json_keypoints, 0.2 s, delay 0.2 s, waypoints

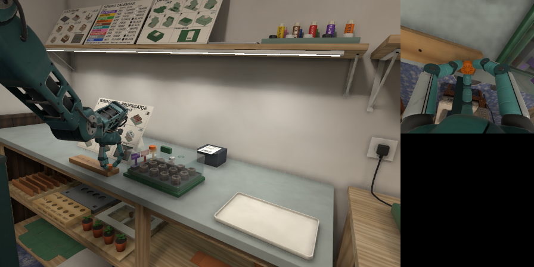R -121 518 44, 0 0 -100, 92 -39 0, 24, tips 0 -19 152, 18 10 152, -18 10 152. Base. Camera 502 -214 421, -30 93 -24, 94 32 7
{"arm": {"points": [-121.2, 518.0, 163.8, -141.1, 526.6, 43.8, -100.7, 509.8, 43.9], "thumb": [0.0, -19.1, 152.0], "index": [17.8, 10.3, 151.9], "middle": [-18.0, 10.4, 151.9]}, "base": [0.0, 0.0, 0.000]}

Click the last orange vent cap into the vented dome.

{"arm": {"points": [-121.0, 519.0, 164.5, -134.1, 524.0, 44.4, -107.3, 512.5, 44.6], "thumb": [0.0, -11.7, 148.8], "index": [7.2, 4.5, 147.2], "middle": [-7.1, 4.5, 147.1]}}
